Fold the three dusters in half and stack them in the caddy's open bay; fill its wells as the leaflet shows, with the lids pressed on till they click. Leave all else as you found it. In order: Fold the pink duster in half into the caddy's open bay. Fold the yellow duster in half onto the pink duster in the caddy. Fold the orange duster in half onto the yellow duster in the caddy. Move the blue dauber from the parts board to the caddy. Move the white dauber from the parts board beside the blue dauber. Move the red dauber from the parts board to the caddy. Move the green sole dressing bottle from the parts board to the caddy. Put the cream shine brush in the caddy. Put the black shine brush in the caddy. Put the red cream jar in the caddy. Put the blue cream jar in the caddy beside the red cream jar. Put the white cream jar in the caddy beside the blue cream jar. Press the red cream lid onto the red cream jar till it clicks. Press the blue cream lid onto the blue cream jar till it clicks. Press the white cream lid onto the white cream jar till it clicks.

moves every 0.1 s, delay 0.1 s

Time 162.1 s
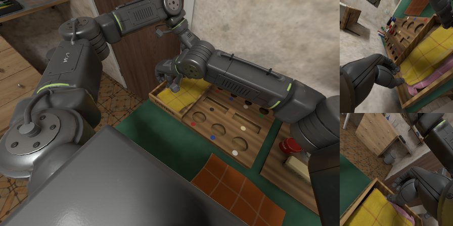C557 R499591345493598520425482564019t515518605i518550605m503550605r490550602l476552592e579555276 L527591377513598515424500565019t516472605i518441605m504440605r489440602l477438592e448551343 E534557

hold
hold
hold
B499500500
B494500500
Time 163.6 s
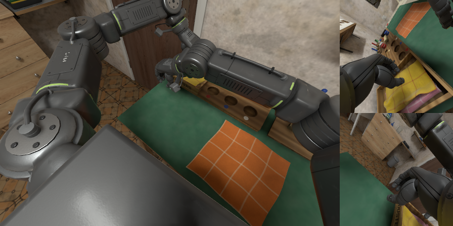C557 R499590344493598520425482564019t515518605i518550605m503550605r490550602l476552592e577555273 L527590377513598515424500565019t516472605i518441605m504440605r489440602l477438592e446550340 E534557

B438495500
B445495501
B454496500
B463497500
B474498500
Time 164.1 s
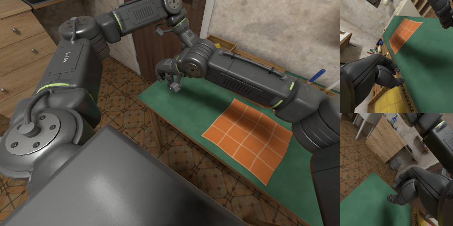C557 R499590345493598520425482564019t515518605i518550605m503550605r490550602l476552592e580555277 L527590378513598515424500565019t516472605i518441605m504440605r489440602l477438592e449551344 E534557

B487499500
hold
hold
R501500500
hold
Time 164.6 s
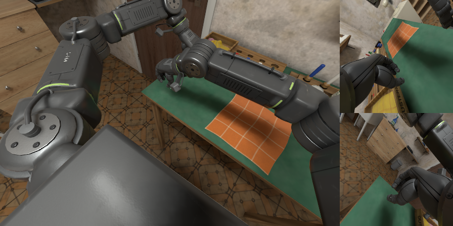C557 R499591345493598519425482564019t515518605i518550605m503550605r490550602l476552592e579555276 L527591377513598514424500565019t516472605i518441605m504440605r489440602l477438592e448551342 E534557

hold
hold
hold
R502500498t499503499i500502500m500502500r500502500l500502500 L502500498t498502500i500502501m500503500r500502500l500503500
R508500493t498500499i500510500m500510500r500509500l500508500 L508500493t496511500i500498501m500498500r500498500l500498500
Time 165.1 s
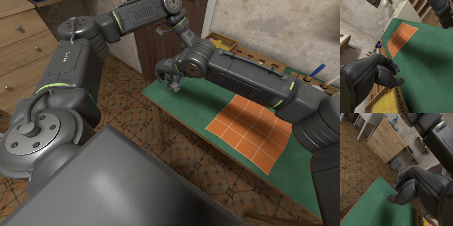C557 R499590344493598520425482564019t515518605i518550605m503550605r490550602l476552592e579555276 L527591377513598514424500565019t516472605i518441605m504440605r489440602l477438592e448550343 E534557

R517500486499500499500t498494500i500515500m500514500r500514500l500513500 L517500486499500500500t497517500i500492500m500492500r500492500l500492500
R528501478499500498500t499488500i500519500m500515500r500518500l499517500 L529501478499500501500t498520500i500486500m500486500r500487500l500485499
R537503473498500497500t499484500i500519500m500517500r500519500l500516500 L538502473498500501500t499519500i500484500m500484500r500485500l500484498
R543504469498500497500t500486500i500514500m500515500r500514500l501512499 L543503469498500501500r500489500
R544504468497500497500t500491500r500509500 L544503468498500501500t500507499e527499503
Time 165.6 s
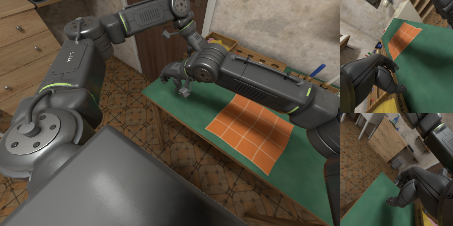C557 R507591339495598519425484564046t513510605i518570605m503567605r490569602l476571592e587555272 L535591371512598513424500565051t513492605i518428606m504429605r489429602l476426592e452551343 E534557

R545503467497500497500l501504498 L544504468498500501500
R544503467497500497500e536496470 L545503468498500501500
R544503467497500497500e537496466 L545503468498500500500
R545504467497500497500e535496464 L545503467498500500500
R545504467497500497500e533497462 L544504467498500501500
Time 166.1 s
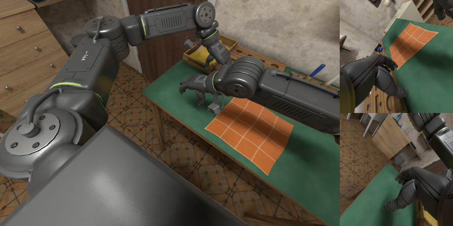C557 R525593325499599516425489565064t513501604i518577605m503577605r490578602l478576591e603555259 L553593358510599510424501565063t513499604i518423606m504423605r489423602l476421590e464551344 E534557

R545504467497500497500 L545503467498500501500
R544503467497500497500 L545503467498500501500
R544503468497500497500 L545503468498500500500
R544503468497500497500 L544503468498500500500e542502490
R544504468497500497500 L544503468498500500500e545500488
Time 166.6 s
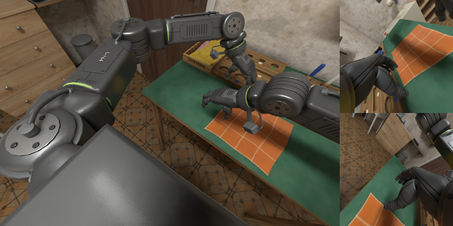C557 R545595310503599512425495565064t513501604i518577605m503577605r490578602l478576591e617554238 L573595343509599507424502565063t513499604i518423606m504423605r489423602l476421590e483552341 E534557

R544504468497500497500e518497453 L544504468498500501500e546499485
R543504469497500497500e516496453 L543504469498500501500
R536502473 L536502473498500500500
R527502480498500498500 L526502479
R515501488 L515500488
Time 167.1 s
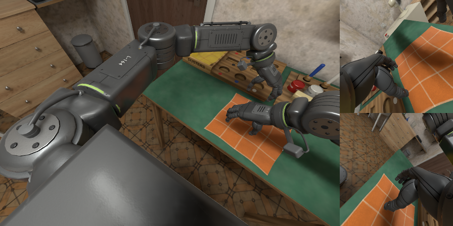C557 R562596298506599508425499566064t513501604i518577605m503577605r490578602l478576591e623553220 L591597331507600503424503565063t513499604i518423606m504423605r489423602l476421590e499552335 E534557

hold
L501500499500500500500
hold
hold
hold
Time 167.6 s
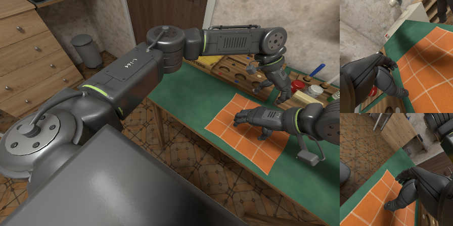C557 R565597295507599507424501565064t513501604i518577605m503577605r490578602l478576591e623553218 L594597329507600503424503565063t513499604i518423606m504423605r489423602l476421590e501552334 E534557

hold
L498499500
R498499501 L497499501
hold
hold
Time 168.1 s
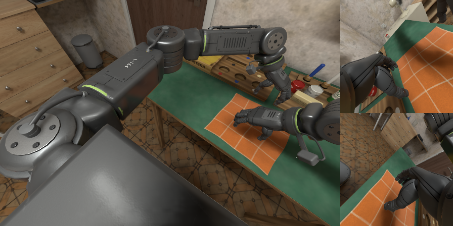C557 R565597296507599507424501566064t513501604i518577605m503577605r490578602l478576591e623553218 L593597329507600503424503565063t513499604i518423606m504423605r489423602l476421590e501552334 E534557

hold
L498499499
hold
hold
R499504499 L501504498500501500500
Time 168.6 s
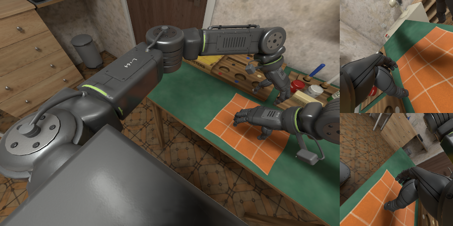C557 R565597296507599507424501566064t513501604i518577605m503577605r490578602l478576591e623553219 L593597329507600503424503565063t513499604i518423606m504423605r489423602l476421590e501552334 E534557

R499510498500502500500 L503509497500502500500
R500517497500503500500 L506516495500503499500
R501522496500504500500 L508521494500504499500
R501525497500504499500 L508524493500505499500
R501527497500504499500 L507526494500504500500
